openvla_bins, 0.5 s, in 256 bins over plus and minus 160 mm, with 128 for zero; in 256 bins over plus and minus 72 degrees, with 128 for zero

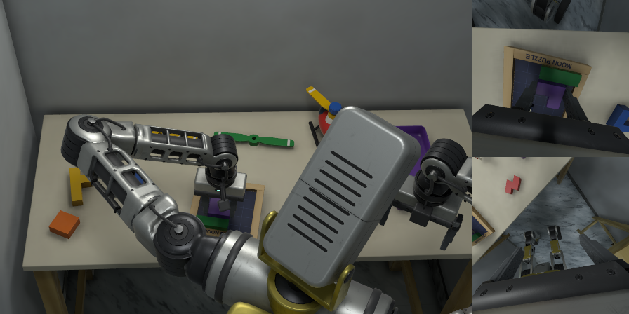R 339 140 1396, -5 63 77, 90 36 -25, 110. L -39 122 1705, -5 64 77, -99 -14 5, 50. Base. Camera 1448, 5 -64 -77

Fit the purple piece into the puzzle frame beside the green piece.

128 128 128 128 128 128 255 127 134 135 128 128 128 88 128 128 128
